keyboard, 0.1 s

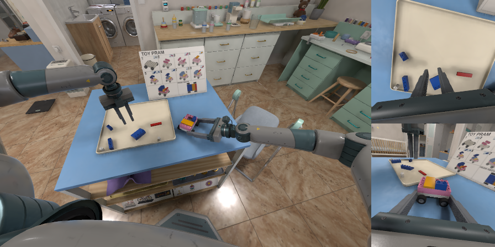R 43 557 463, -84 34 42, 45 0 89, 95. L -302 505 465, 0 100 0, 84 -1 55, 30. Base. Head 12 49. Camera 1378, 0 75 66, 100 0 0

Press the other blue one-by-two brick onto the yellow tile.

R> x10 L> a26 f2 s1 q4
